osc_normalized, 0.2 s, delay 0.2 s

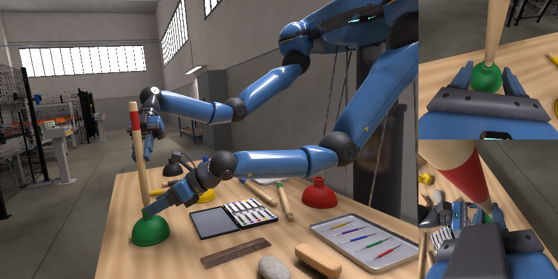R 790 -65 233, 34 62 -71, 88 -48 0, 21. L 770 -41 93, 74 -49 -46, -58 -81 -6, 66. Base. Camera 872 614 367, -39 -91 -16, -91 41 -9

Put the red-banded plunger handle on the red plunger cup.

[0.000, 0.000, 0.000, 0.000, 0.000, 0.000, 0.99, -0.107, 0.060, 0.021, 0.492, -0.290, -0.250, -0.39, 0.000, 0.000, 0.000]
